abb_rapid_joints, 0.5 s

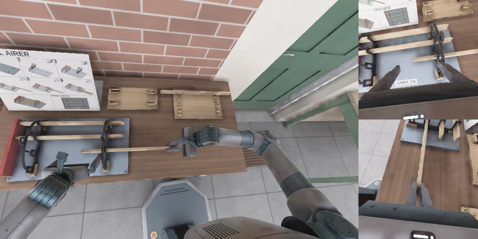R joints 47 20 -71 119 -126 77 -1, 439 100 904, 3 52 -85, 100 -6 0, 11. L joints 101 101 -124 135 -128 51 42, 427 491 961, 50 -3 -87, -7 -100 0, 128. Torso joints 793. Base. Camera 279 232 1755, 34 -22 -92, -14 -97 18
T_ROB_R: MoveAbsJ [46.7,20.3,-71.0,119.3,-125.9,77.2,-0.6], vmax, fine, tool0;
T_ROB_R: g_MoveTo 10.9;
T_ROB_L: MoveAbsJ [101.4,101.5,-123.9,134.8,-128.3,51.4,41.7], vmax, fine, tool0;
T_ROB_L: g_MoveTo 127.5;
Set_torso [793.5];
Set_base [0.0,0.0,0.0];

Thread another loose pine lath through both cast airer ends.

T_ROB_R: MoveAbsJ [48.9,2.1,-74.0,103.2,-130.6,77.0,1.6], vmax, fine, tool0;
T_ROB_R: g_MoveTo 0.0;
T_ROB_L: MoveAbsJ [101.4,101.5,-123.9,134.9,-128.4,51.5,41.8], vmax, fine, tool0;
